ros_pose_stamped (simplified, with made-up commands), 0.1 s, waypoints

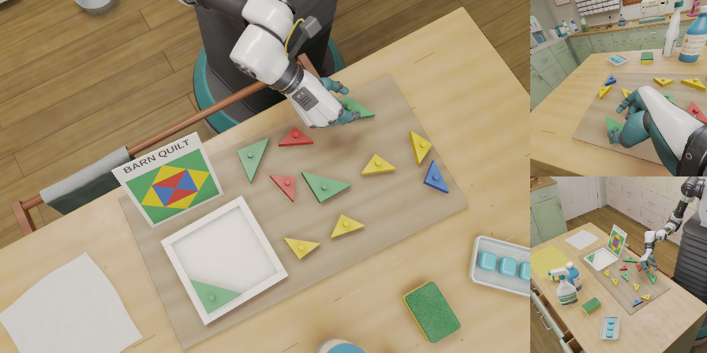R 414 -183 956, 23 67 -71, 95 -32 1, 22, tips 15 21 125, 15 73 126, 7 43 74, -10 40 66, -21 39 60. Base. Camera 585 -558 1850, -19 17 -97, 68 74 0
pose: {position: {x: 0.4142, y: -0.1826, z: 0.9555}, orientation: {x: -0.749, y: -0.541, z: -0.312, w: 0.221}}
gripper: {position: 0.0220}
thumb: {thumb_x: 0.0150, thumb_y: 0.0208, thumb_z: 0.1245}
index: {index_x: 0.0149, index_y: 0.0725, index_z: 0.1258}
middle: {middle_x: 0.0067, middle_y: 0.0431, middle_z: 0.0738}
ring: {ring_x: -0.0100, ring_y: 0.0399, ring_z: 0.0660}
little: {little_x: -0.0212, little_y: 0.0394, little_z: 0.0596}
base: {forward: 0.0000, left: 0.0000, turn_left: 0.000}

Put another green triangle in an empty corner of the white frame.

pose: {position: {x: 0.4138, y: -0.1771, z: 0.9479}, orientation: {x: -0.740, y: -0.552, z: -0.308, w: 0.228}}
gripper: {position: 0.0222}
thumb: {thumb_x: 0.0151, thumb_y: 0.0203, thumb_z: 0.1244}
index: {index_x: 0.0149, index_y: 0.0730, index_z: 0.1257}
middle: {middle_x: 0.0066, middle_y: 0.0431, middle_z: 0.0739}
ring: {ring_x: -0.0101, ring_y: 0.0406, ring_z: 0.0651}
little: {little_x: -0.0209, little_y: 0.0396, little_z: 0.0597}
base: {forward: -0.0001, left: -0.0002, turn_left: 0.000}
